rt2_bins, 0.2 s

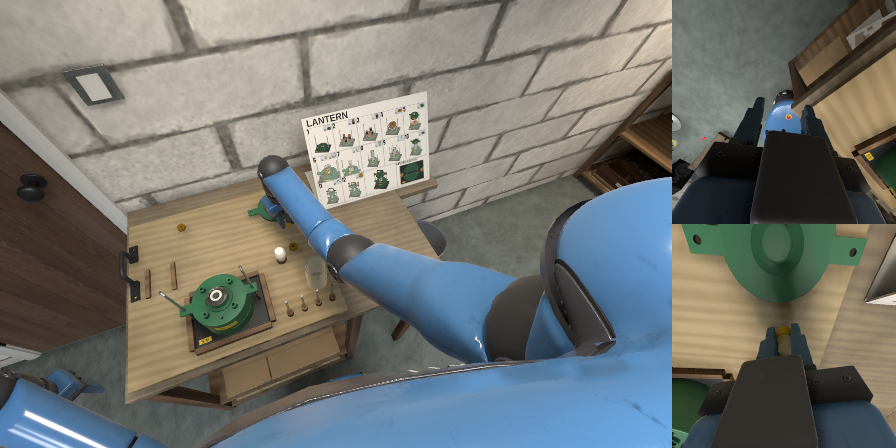R 637 -70 59, 0 0 -100, 24 -97 0, 21. L 327 462 82, 6 6 -100, 60 -80 -1, 54. Base. Camera 96 -26 815, 52 -20 -83, -36 -93 0

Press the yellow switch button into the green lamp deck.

0 128 128 134 128 128 128 213 128 128 128 128 128 128 109 128 128 128
